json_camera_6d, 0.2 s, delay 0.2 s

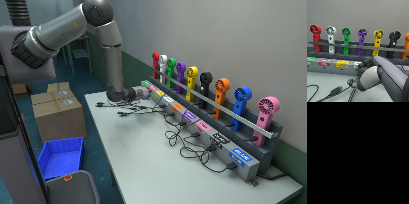R -47 -29 908, 7 24 97, 96 -27 0, 19, tips 13 18 104, 13 61 105, 6 37 62, -8 34 55. Base. Camera 1269, 1 -90 -43
{"arm": {"position": [-0.047, -0.029, 0.908], "rotation": [-0.266, -0.932, 0.246, 0.962, -0.274, 0.002], "gripper": 0.019, "thumb": [0.013, 0.018, 0.104], "index": [0.013, 0.061, 0.105], "middle": [0.006, 0.037, 0.062], "ring": [-0.008, 0.034, 0.055]}, "base": [0.000, 0.000, 0.000]}

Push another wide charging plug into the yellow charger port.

{"arm": {"position": [-0.073, -0.008, 0.913], "rotation": [-0.530, -0.845, 0.066, 0.771, -0.448, 0.452], "gripper": 0.018, "thumb": [0.013, 0.018, 0.104], "index": [0.013, 0.061, 0.105], "middle": [0.006, 0.037, 0.062], "ring": [-0.008, 0.034, 0.055]}, "base": [0.000, 0.000, 0.000]}
